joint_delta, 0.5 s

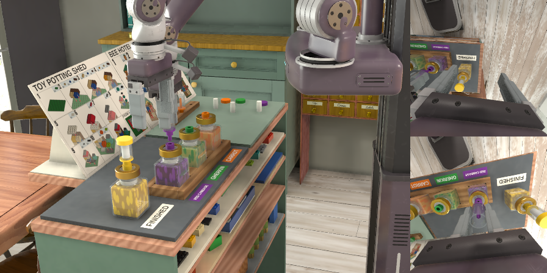R joints -43 55 17 59 0 50 56, 438 168 1060, -1 -1 -100, 21 98 -1, 31. L joints 30 23 22 94 0 41 -50, 414 394 1154, 1 0 -100, 34 94 0, 94. Torso joints 903. Base. Camera 120 1490 1534, 16 -92 -36, -99 -15 -4

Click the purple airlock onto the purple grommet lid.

R502520503490500488498488 B500500500
